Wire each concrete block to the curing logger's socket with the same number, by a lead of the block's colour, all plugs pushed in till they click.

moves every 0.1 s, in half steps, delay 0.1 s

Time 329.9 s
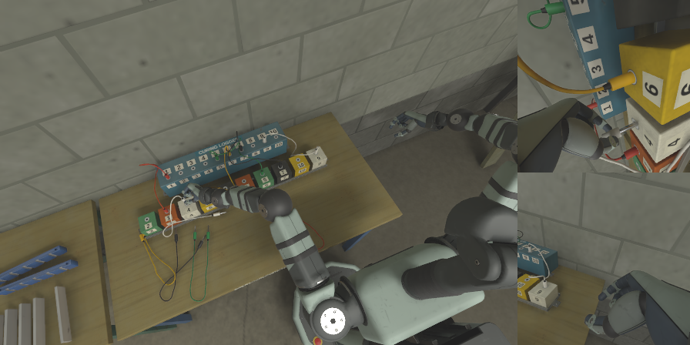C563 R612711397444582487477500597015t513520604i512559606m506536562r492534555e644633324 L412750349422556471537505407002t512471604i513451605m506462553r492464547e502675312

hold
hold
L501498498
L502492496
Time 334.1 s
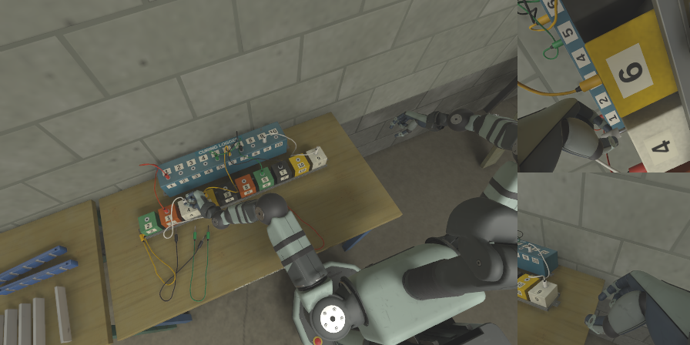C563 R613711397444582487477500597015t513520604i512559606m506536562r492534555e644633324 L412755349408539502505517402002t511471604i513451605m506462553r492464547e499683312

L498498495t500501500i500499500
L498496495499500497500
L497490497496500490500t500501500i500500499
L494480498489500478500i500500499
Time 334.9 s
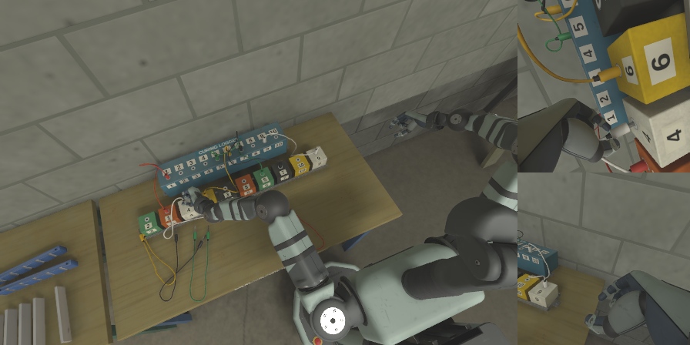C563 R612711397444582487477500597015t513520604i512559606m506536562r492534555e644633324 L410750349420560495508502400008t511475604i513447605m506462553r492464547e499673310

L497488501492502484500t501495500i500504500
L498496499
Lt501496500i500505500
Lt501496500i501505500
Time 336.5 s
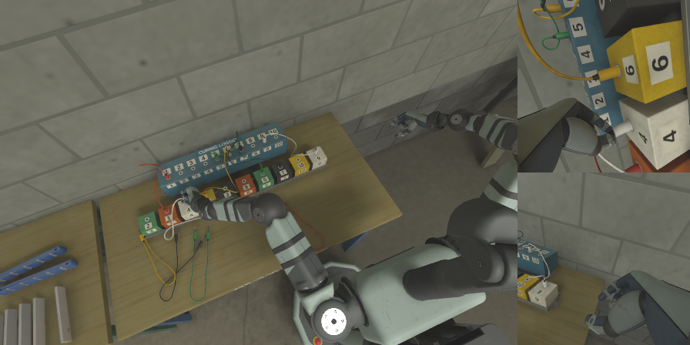C563 R613711397444582487477500597015t513520604i512559606m506536562r492534555e644633325 L410753349422562496507502400000t509466604i514456606m506463556r492466551e497675310

L506546492r500500498
L506544492495498491500m500500498r500499498
L505534493m500499498
L504520495
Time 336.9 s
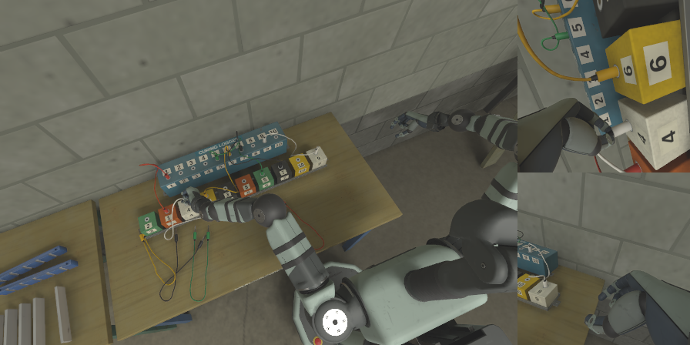C563 R613711397444582487477500597015t513520604i512559606m506536562r492534555e643634325 L410753349422562495507502400000t508466604i514456605m506463554r492465548e496676310

L502508496
L503498499i504521490r500499499
L503496499
hold
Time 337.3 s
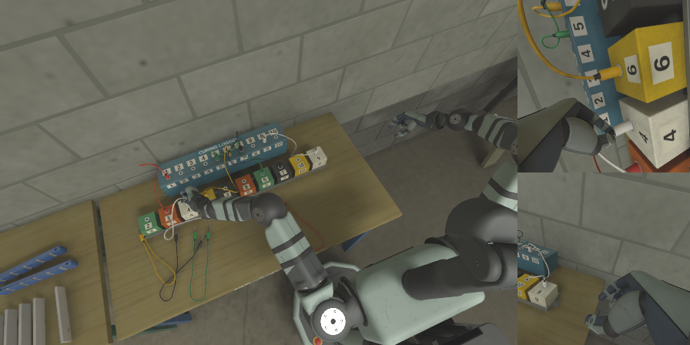C563 R612711397444582487477500597015t513520604i512559606m506536562r492534555e644634324 L409753349424564494508500400000t510465604i514457605m506462553r492464547e497674309

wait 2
L505496498t505481492
Lt503489495i502512494m500501502r500501502
Lt503504499i500496499m500500505r500502505
L506498500t502514501i499486500m500501509r500502507
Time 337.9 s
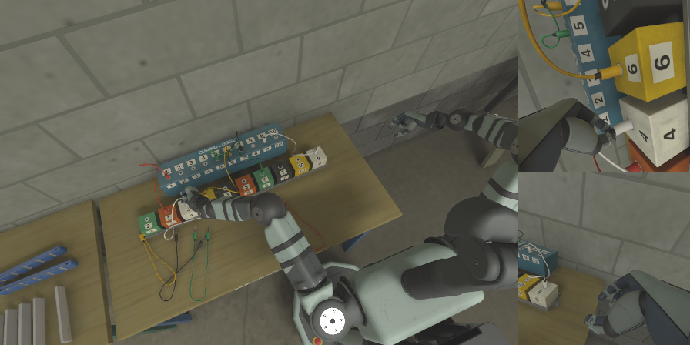C563 R612711397444582487477500597015t513520604i512559606m506536562r492534555e644633324 L409753349424564493508499400000t511466603i514456605m506463555r492465549e497674309

Lt502515501i499484500r500500506
L504496500t501515501i499485500r500500504
L507486499t500506500i499493500
L516476498i500499500
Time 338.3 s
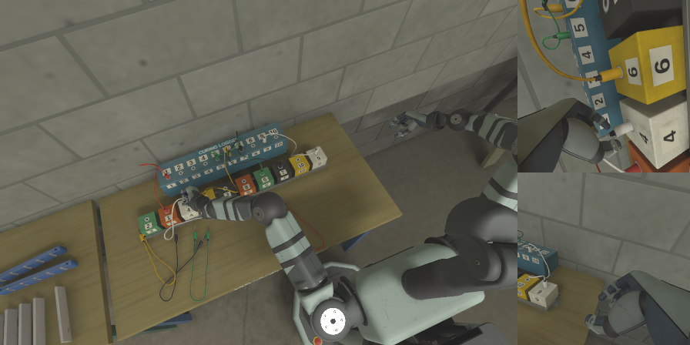C563 R612711397444582487477500597015t513520604i512559606m506536562r492534555e644633324 L410752349424564494508499400016t513481604i513441605m506463562r492466555e498673309

L528466496t500499500
L534460497501500498500
L538458496504498491500
L541458495506496479500
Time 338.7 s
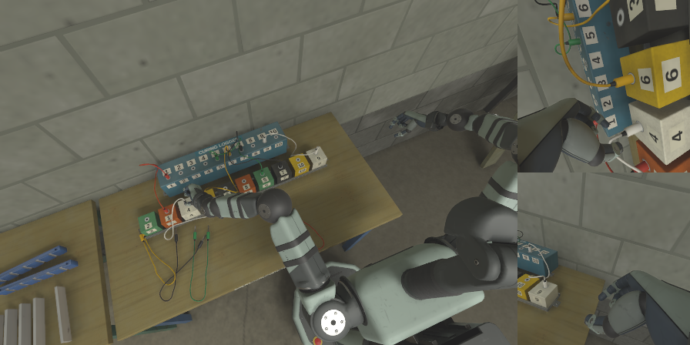C563 R612711397444582487477500597015t513520604i512559606m506536562r492534555e644633324 L417744349425566494508500400016t513481604i513441605m506463562r492466555e504665309

L540462493508492471500
L538462492509492467500
L540464493510492465500
L542464491510492465500
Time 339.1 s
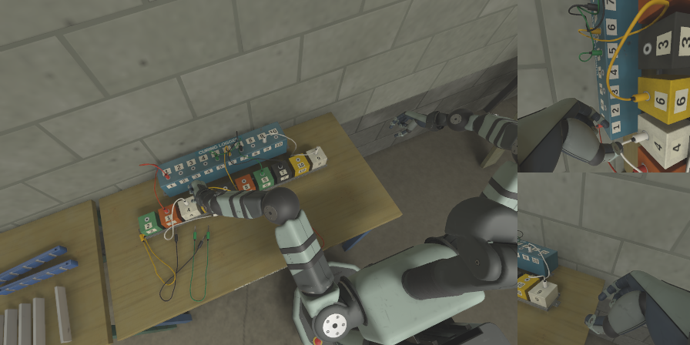C563 R612711397444582487477500597015t513520604i512559606m506536562r492534555e644633324 L426737348443582495515504401016t513481604i513441605m506463562r492466555e505654302

L542466491510492465500
L542466491512492466500
L541468491512492466500
L541468489510492465500
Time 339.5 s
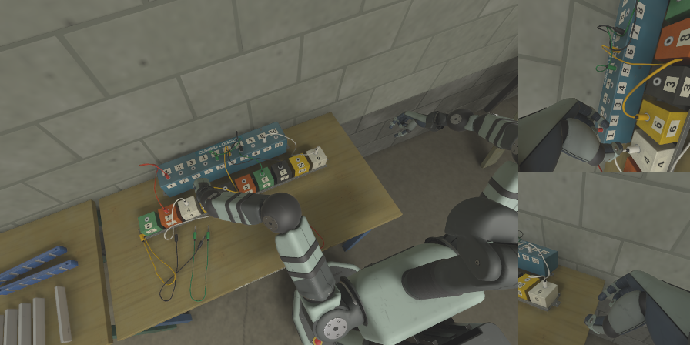C563 R612711397444582487477500597015t513520604i512559606m506536562r492534555e644633324 L436730347465594499522507403016t513481604i513441605m506463562r492466555e504645294

L541470489510492465500
L543470490510492465500
L543472490510490465500
L543470490510490465500
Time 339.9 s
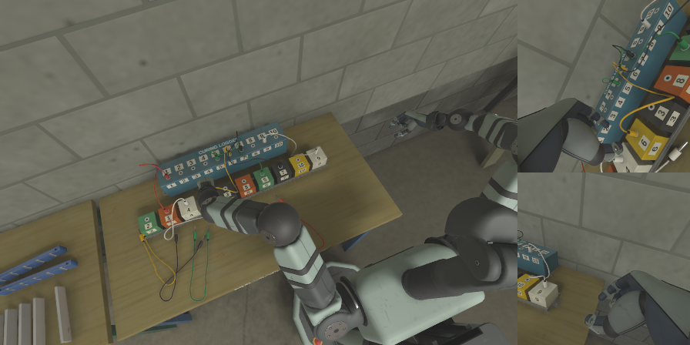C563 R612711397444582487477500597015t513520604i512559606m506536562r492534555e644633324 L444725345486599504529508405016t513481604i513441605m506463562r492466555e503639286

L542472487509492467500
L544474488509492467500
L542474487511492468500
L544474488512492466500e490490466
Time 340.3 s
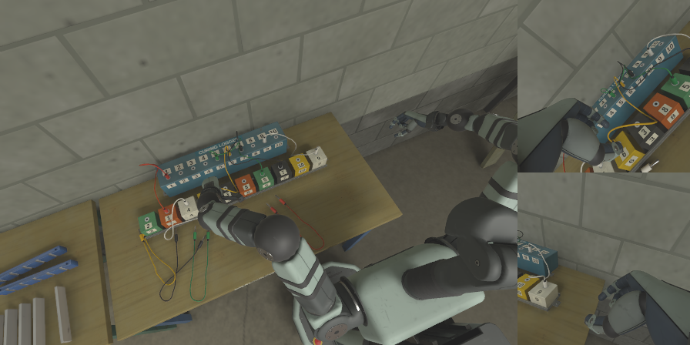C563 R612711397444582487477500597015t513520604i512559606m506536562r492534555e644633324 L454720343510599511538506408016t513481604i513441605m506463562r492466555e501635277

L544474488510492465500
L544476488510492465500
L539478488510492465500
L535482488510492465500
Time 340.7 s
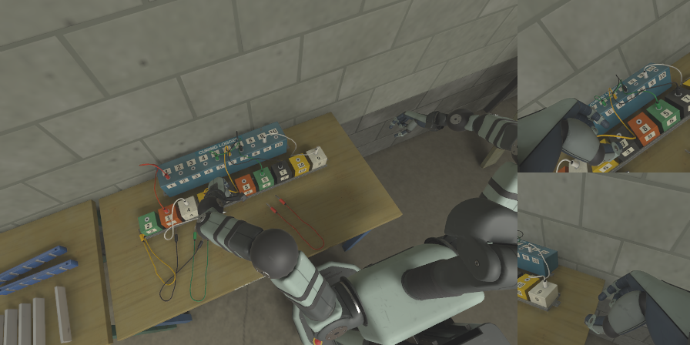C563 R612711397444582487477500597015t513520604i512559606m506536562r492534555e644634324 L464714342533592520545503411016t513481604i513441605m506463562r492466555e499633269

L525486491510494471500
L518490492507494477500
L510494496503496486500
L505498498
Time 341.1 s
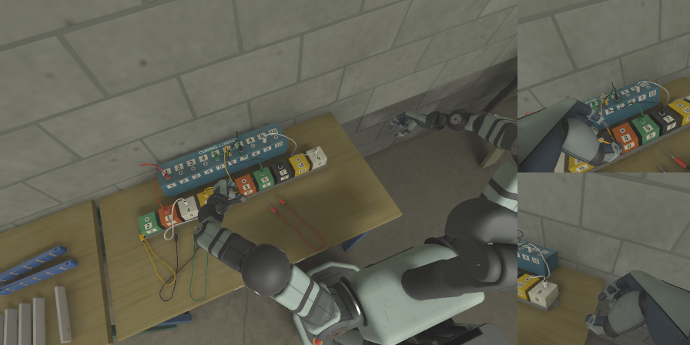C563 R612711397444582487477500597015t513520604i512559606m506536562r492534555e644634324 L469711340550582527549499413016t513481604i513441605m506463562r492466555e496633264

hold
hold
B500501500
B500506500
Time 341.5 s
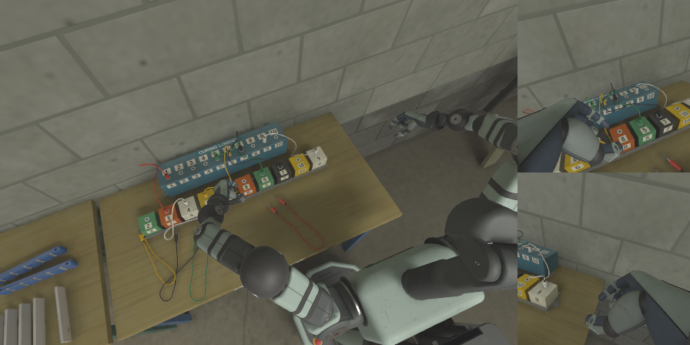C563 R612711397444582487477500597015t513520604i512559606m506536562r492534555e644634324 L470712340550582527549499413016t513481604i513441605m506463562r492466555e496633264

B500517500
B500530500
B499541499
B499550499
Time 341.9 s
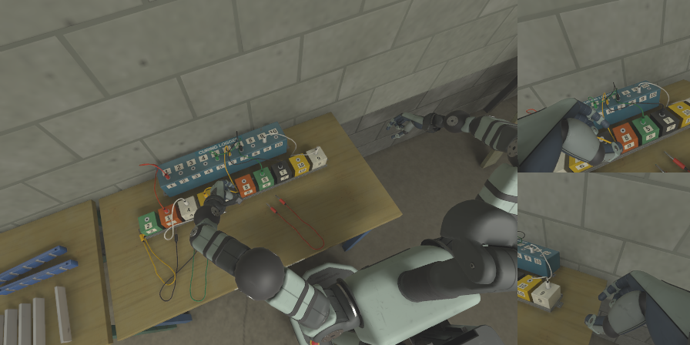C563 R603711393444582486477500597015t513520604i512559606m506536562r492534555e633633320 L460711337550583527549499413016t513481604i513441605m506463562r492466555e485634260

B499557500
B499561500
B499563499
B500561499
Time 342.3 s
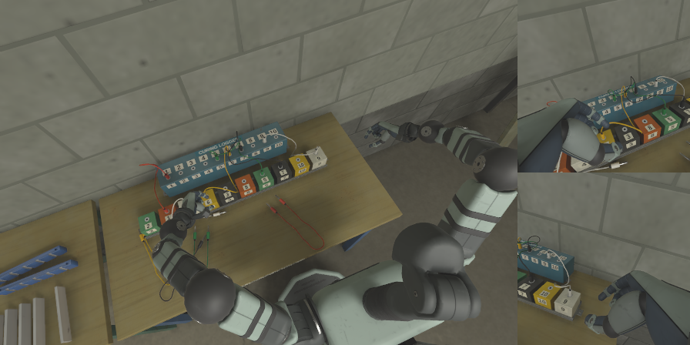C563 R582711385444582487477500597015t513520604i512559606m506536562r492534555e610634310 L439712328550582527549499413016t513481604i513441605m506463562r492466555e462633251

B500556499
B499549500
B499540500
B500530500
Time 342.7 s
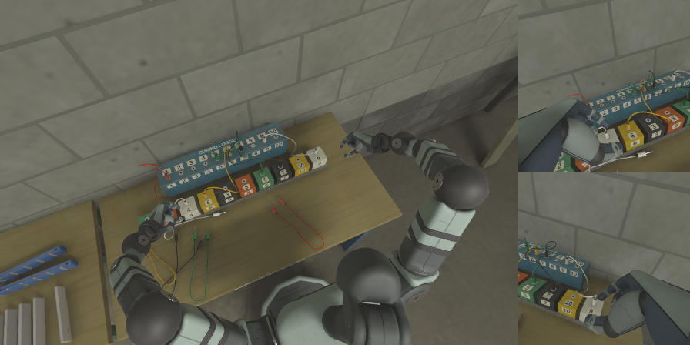C563 R560711376444582487477500597015t513520604i512559606m506536562r492534555e591634302 L417712320550582527549499413016t513481604i513441605m506463562r492466555e443633243

B500517499
hold
hold
hold
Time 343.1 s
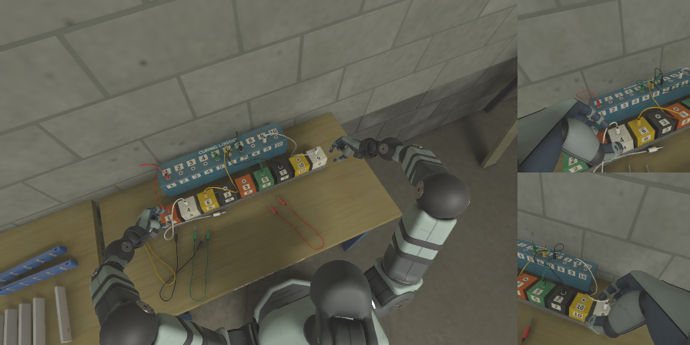C563 R555711373444582487477500597015t513520604i512559606m506536562r492534555e587634301 L412712317550582527549499413016t513481604i513441605m506463562r492466555e439633241

hold
hold
hold
hold
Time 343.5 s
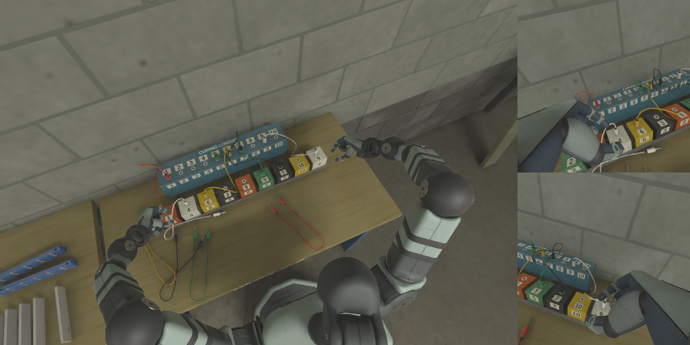C563 R556711374444582487477500597015t513520604i512559606m506536562r492534555e587634301 L413712318550582527549499413016t513481604i513441605m506463562r492466555e439633241

hold
hold
L515504506501502498500t500504500i500496500
L525514512502504496500t500507500i500493500
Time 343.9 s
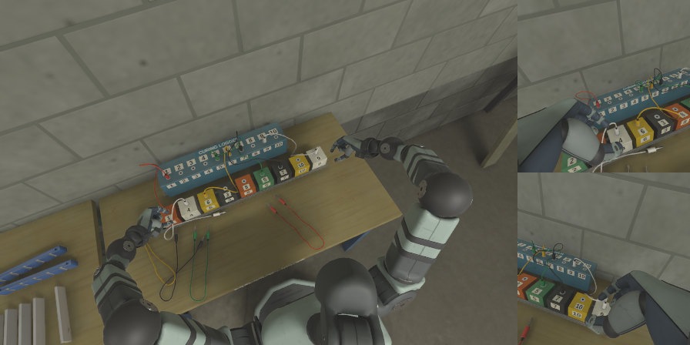C563 R556711374444582487477500597015t513520604i512559606m506536562r492534555e587634301 L414712318551582527548499413016t513481604i513441605m506463562r492466555e439634242

L536542519502504496500t500510500i500490500
L541570521503506497500t500512500i500489500
L541584521503506497500t500512500i500488500
L538588522503506497500t500512500i500488500
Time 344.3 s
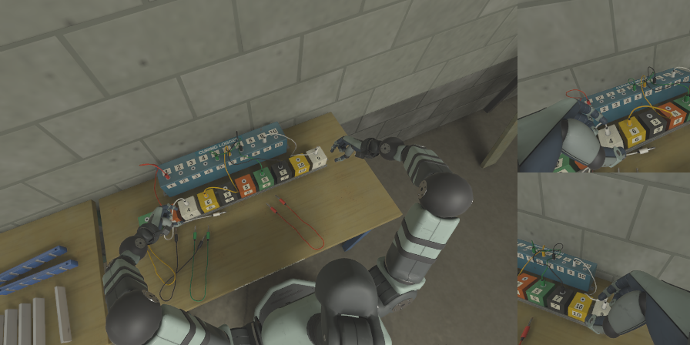C563 R556711374444582487477500597015t513520604i512559606m506536562r492534555e587634301 L421723322553580526545499411032t513491605i513430605m506463562r492466555e435639249

L539588520502506496500t500512500i500488500
L538590518502504494500t500510500i500491500
L536588517504504495500
L536590519503506497500
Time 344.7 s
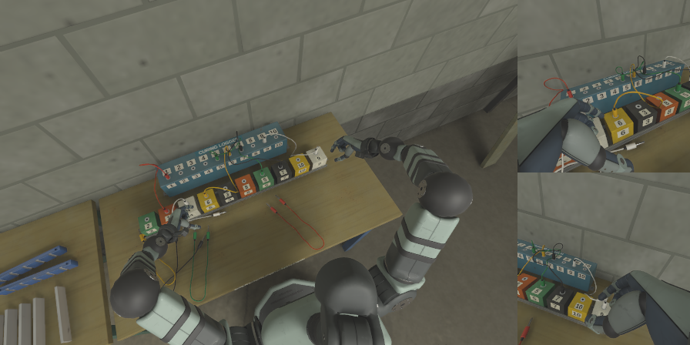C563 R556711374444582487477500597015t513520604i512559606m506536562r492534555e587634301 L430744327557578525542499409054t513506604i513415605m506463562r492466555e428650260

L536590519503506497500
L534588516502506494500
L531580515502504494500
L528570511503504497500
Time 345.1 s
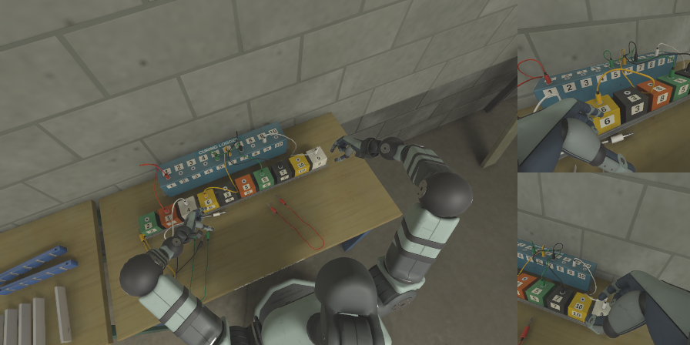C563 R556711374444582487477500597015t513520604i512559606m506536562r492534555e587634301 L437763331561576524537499407055t513507604i513415605m506463562r492466555e424666270

L520554508503504497500
L514538503503504499500
L508520501501502498500
L504506500
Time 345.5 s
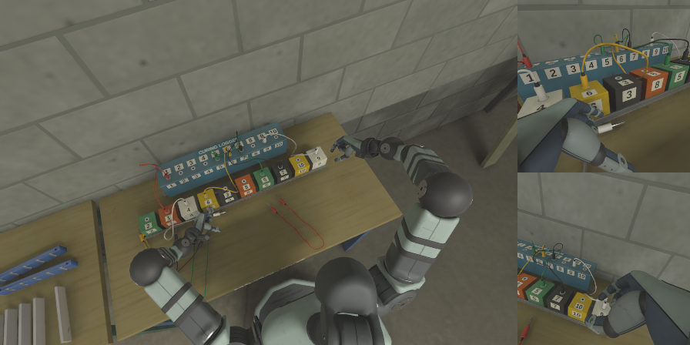C563 R556711374444582487477500597015t513520604i512559606m506536562r492534555e587633300 L441772333563574523535500406055t513507604i513415605m506463562r492466555e422676273

hold
hold
L495504502
L491508505
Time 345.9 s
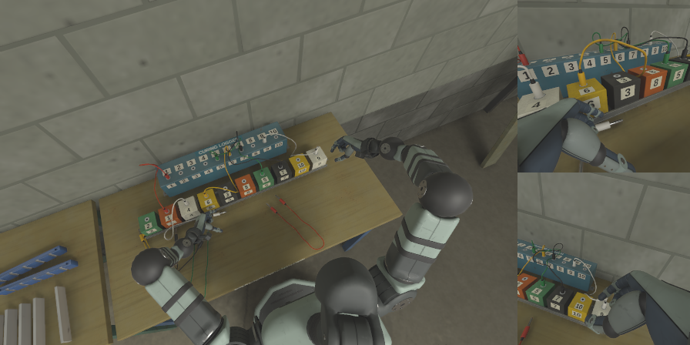C563 R556711374444582487477500597015t513520604i512559606m506536562r492534555e587633300 L440773333563574523535500406055t513507604i513415605m506463562r492466555e422676273

L491512505
L497512503
L500512500
L501512498
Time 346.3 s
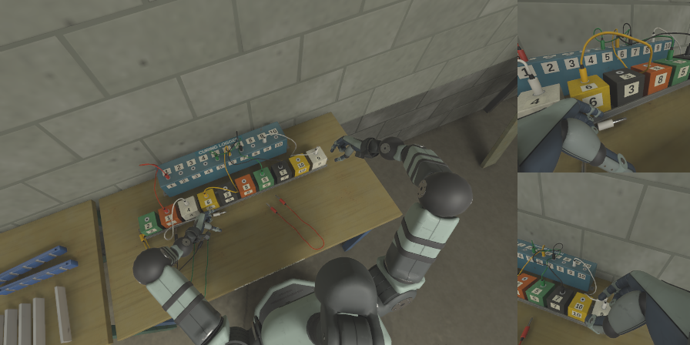C563 R556711374444582487477500597015t513520604i512559606m506536562r492534555e587633301 L439775334563574524535500406055t513507604i514415605m506463562r492466555e422679274

L501514498i499500500
L501516498t500498500i498502500
L503518499t500495500i498506500
L503518497t500492500i497510500
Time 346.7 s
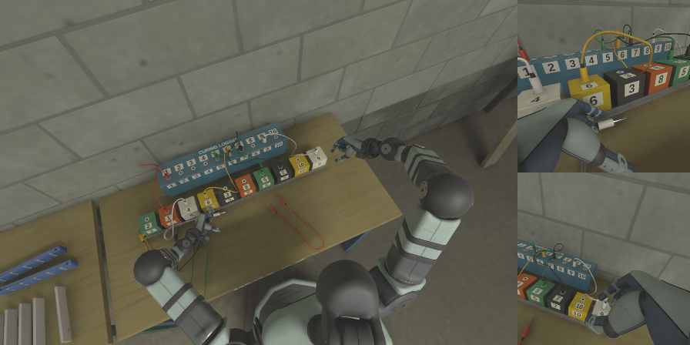C563 R556710373444582487477500597015t513520604i512559606m506536562r492534555e587634301 L439775334563574526536503407052t513503605i516414605m506463562r492466555e421681274

L504518495494502500500t500490500i497513500
L505518493494504500500t500489500i496516501
L504518491t500489500i496517501
L504518491492506499500t500489500i496518501
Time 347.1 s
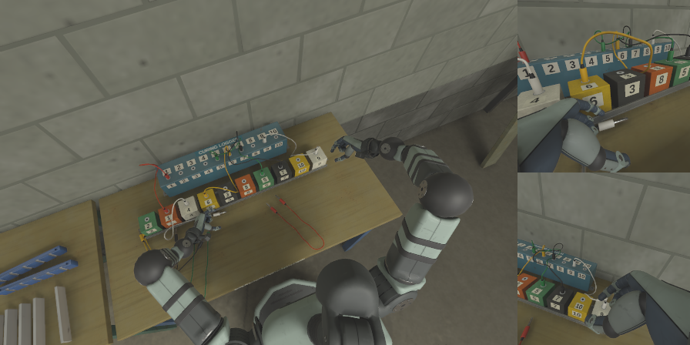C563 R556711374444582487477500597015t513520604i512559606m506536562r492534555e587634301 L439776334562573526535504406039t513491605i516416604m506463562r492466555e421682274

Lt500488500
L506518490489506500500t500490500
Lt500493500
L506518490489506500500t500494500
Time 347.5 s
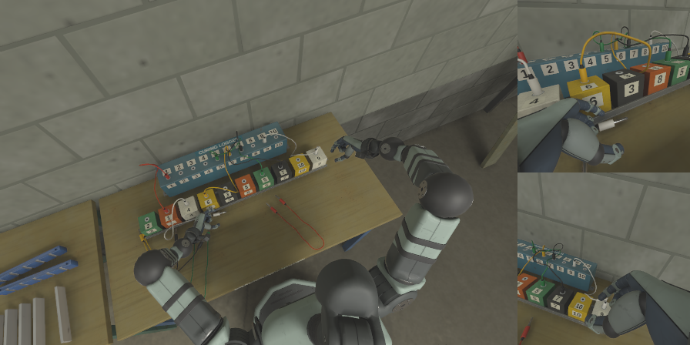C563 R556711373444582487477500597015t513520604i512559606m506536562r492534555e587634301 L439775334563574525533504406028t513481605i516416604m506463562r492466555e421682274

Lt500495500
L507520488490506498500t500499500i497506501
Lt500498500
L509520489490506498500t500498499i497512502
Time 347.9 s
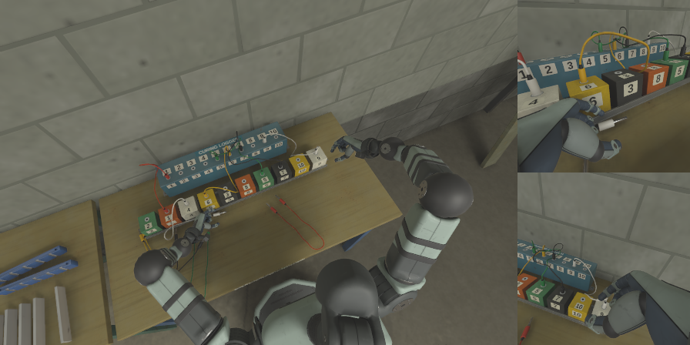C563 R556711373444582487477500597015t513520604i512559606m506536562r492534555e587634301 L439776334563574524531504405026t513477605i516414604m506463562r492466555e421682274

L507518492t501493498i497519502m500500498r500500498
L507518492491506501500t501488496i497525502m500500497
Li497525502r500500497
L510518491490506498500m500500497
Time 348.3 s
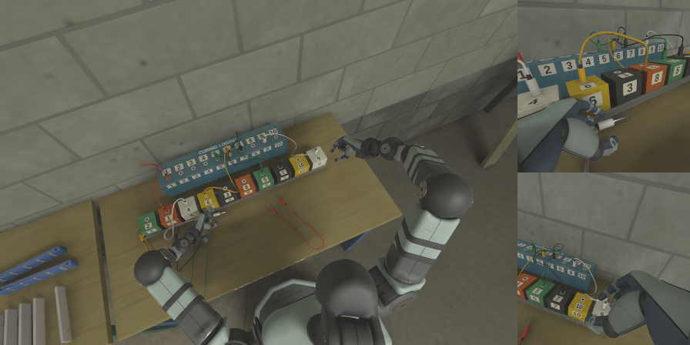C563 R556711374444582487477500597015t513520604i512559606m506536562r492534555e587634301 L438776334563574523529505404015t513467602i516415604m506463560r492466553e421682274

L511518489490506498500m500500497r500500498
L510520487490508498500i497523501r500500498
L510520487m500500497r500500498
L506512492492506499500r500500498
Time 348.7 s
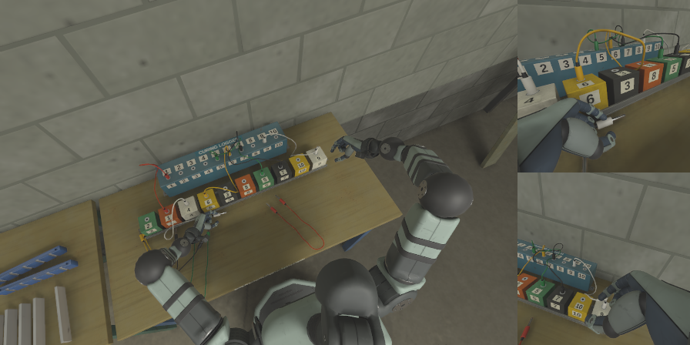C563 R556711374444582487477500597015t513520604i512559606m506536562r492534555e587634301 L439777334565574520526503404006t514465601i515430606m506463556r492466551e421683274

L504512491m500500498r500500498
Li499510499m500500498r500500498
Lr500499498
Lt500501500i499509499m500499498
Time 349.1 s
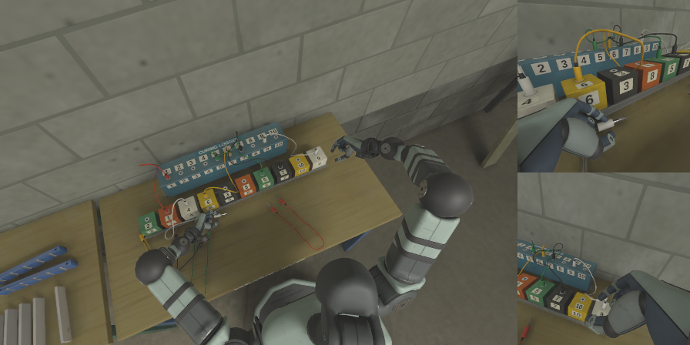C563 R556711374444582487477500597015t513520604i512559606m506536562r492534555e587634301 L439776334565574519525503403005t514465601i515430606m506463554r492466548e421683274

Lt499507502i498502500m500499500
Li498501500m500500502r500499501
Lt500506502i498503500r500500502
Lt500501500i498505500
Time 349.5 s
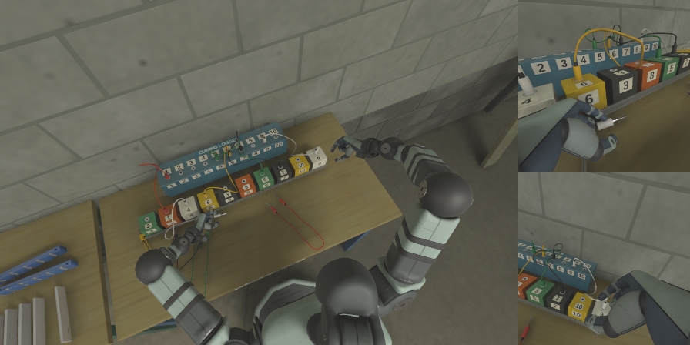C563 R556711373444582487477500597015t513520604i512559606m506536562r492534555e587634301 L440777333565574518525502403013t513471603i515427606m506463555r492465549e421683274

Lt500498500i498507500
Lt500497499i498508500r500500499
Lt501496499i499510500m500500499
Lt501496499i499511500
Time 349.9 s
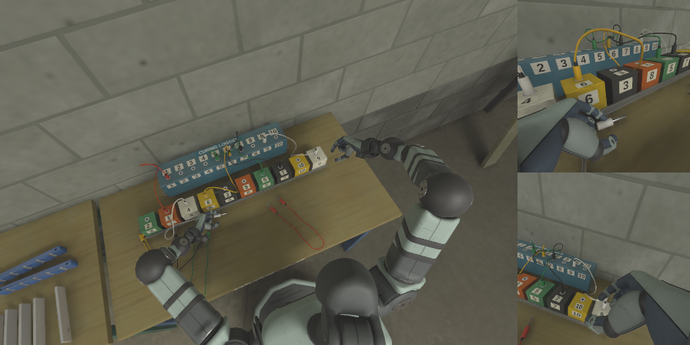C563 R556711374444582487477500597015t513520604i512559606m506536562r492534555e587634301 L439777333565574518525502403010t513468602i515428606m506463555r492465549e421683274

Lt501496499i499512500r500499499
Lm500499499
Lm500499498r499499499
Lt499505502i498504500m500500499
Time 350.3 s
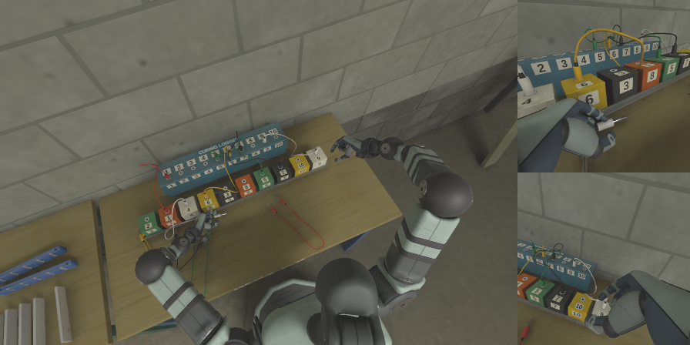C563 R556711374444582487477500597015t513520604i512559606m506536562r492534555e587634301 L439776334565574519525502403006t514465601i515430606m506462554r492464548e421683274

Lt499507502i498502500m500501501r500501501
Lm500501503r500501502
Lt500503500i498504500
Lt500499500i498506500
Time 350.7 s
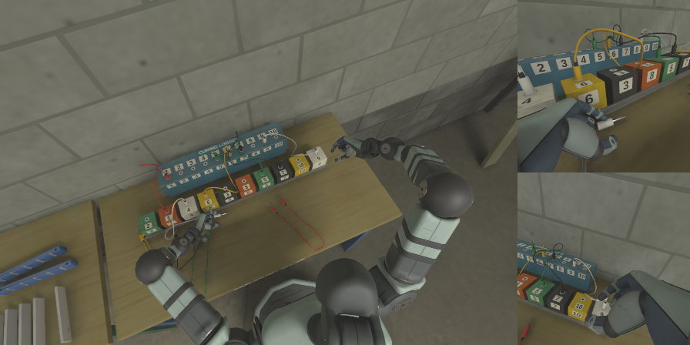C563 R556711373444582487477500597015t513520604i512559606m506536562r492534555e587634301 L439777333565574518525502403013t513471603i515428606m506463556r491465549e421683274

Lt500497499i498507500
Lt500496499i498509500m500500499r500500499
Lt500496499i498510500
Lt501496499i499511500m500499498
Li499511500r500499499
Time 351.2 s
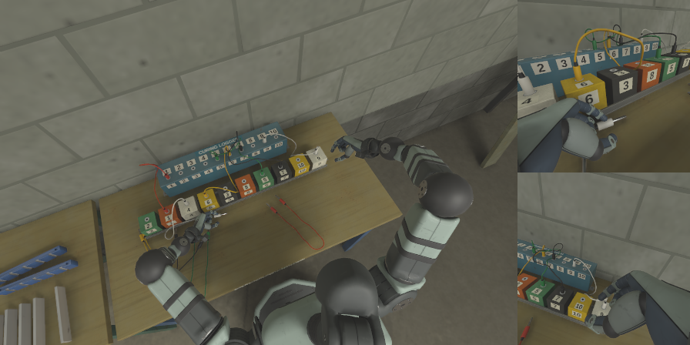C563 R556711374444582487477500597015t513520604i512559606m506536562r492534555e587634301 L439776333565574519525502403008t513467602i515429606m506463555r491465549e421683274

Li499511499m500499498r500499499
Lt500499499r500499499
Lr500500499
hold
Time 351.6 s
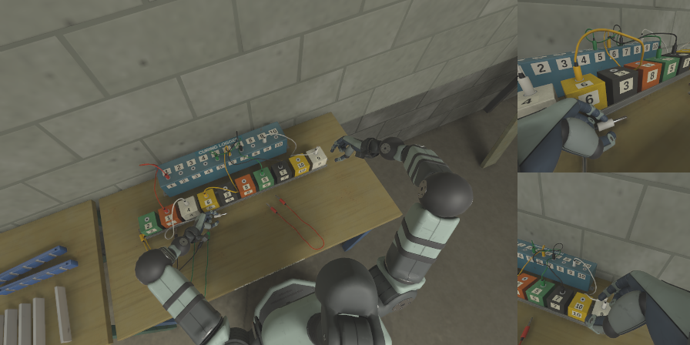C563 R556711374444582487477500597015t513520604i512559606m506536562r492534555e587634301 L439777334565574519525502403006t514464600i515430606m506462553r491464547e421683274

hold
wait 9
L503504493t500502501i499509500
L502496496t499515505i498501501m500501503r500501503
L501490498t499532506i498489501m500502506r500501504
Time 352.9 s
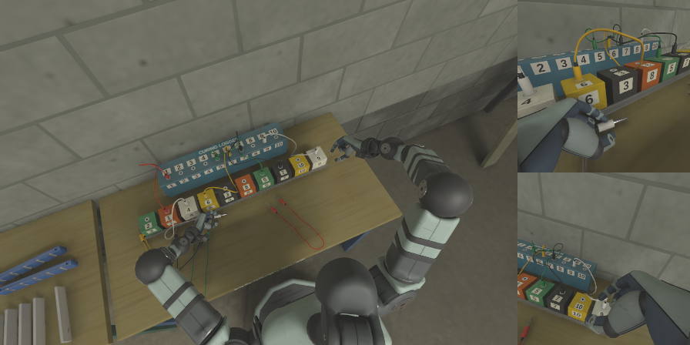C563 R556711374444582487477500597015t513520604i512559606m506536562r492534555e587634301 L439776334565574518525501403007t513467602i515433606m506462553r491464548e421682274

L501488498t499537503i498482499m499500507r501503506
L501490498498498499500t500530499i499483497m499500505r500502506
L501492498500496500500i499493498m500500504r500501504
hold
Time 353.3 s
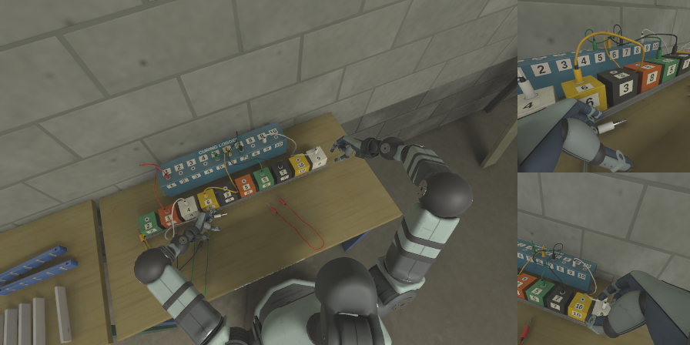C563 R556711374444582487477500597015t513520604i512559606m506536562r492534555e587633300 L439774334565574518526500404053t513505605i513417606m505463561r491467555e422680274

L501498498499496502500r500499501
Lm500500501
L500498500500496500500
hold
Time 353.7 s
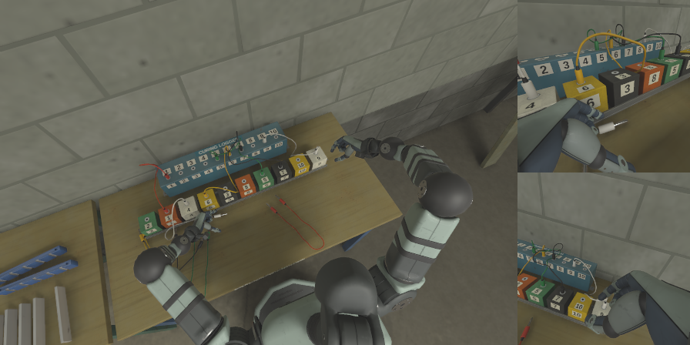C563 R556711374444582487477500597015t513520604i512559606m506536562r492534555e587633300 L439774334564575519529500404054t513507604i512417606m505464562r491466555e422679274

L501498498500496500500
hold
L501498498500496500500
hold
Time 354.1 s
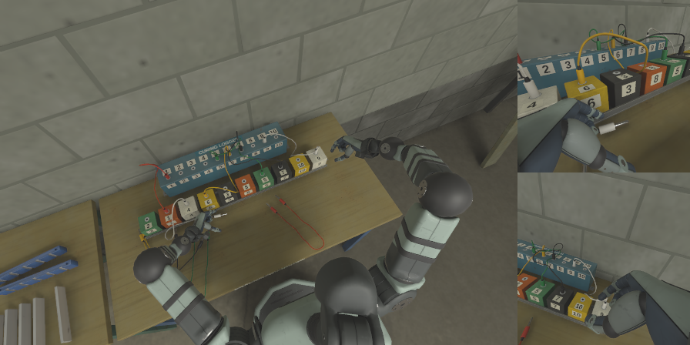C563 R556711374444582487477500597015t513520604i512559606m506536562r492534555e587633300 L439774334563575520531500405054t513507604i512417606m505464562r492466555e422679274

L501500498502496501500
hold
L501498498500496500500
hold
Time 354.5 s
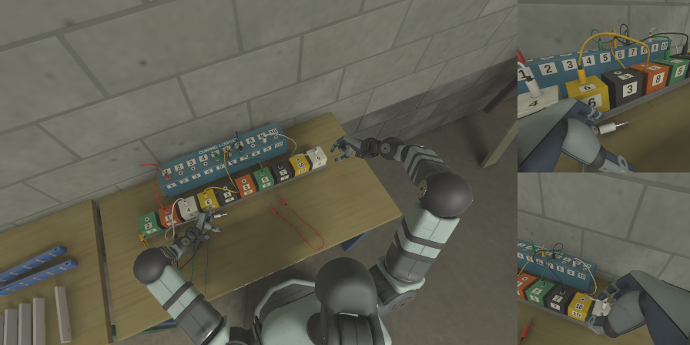C563 R556711374444582487477500597015t513520604i512559606m506536562r492534555e587633300 L439774334563575523534500406054t513507604i512417606m505464562r492466555e422678274

L500498500501496498500
hold
hold
hold
